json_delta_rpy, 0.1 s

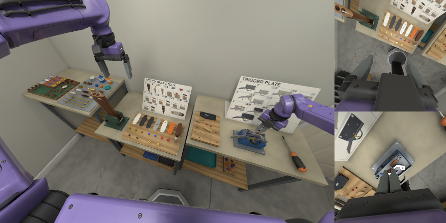R 497 -477 984, 0 0 -100, -73 -68 0, 8. L 545 262 1257, 0 0 -100, 0 -100 0, 94. Base. Camera 127 7 1529, 64 6 -77, 9 -100 0

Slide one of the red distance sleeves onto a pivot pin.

{"right": {"rotation": {"roll": 0.1, "pitch": 0.1, "yaw": -0.1}, "grip": 0.00}}
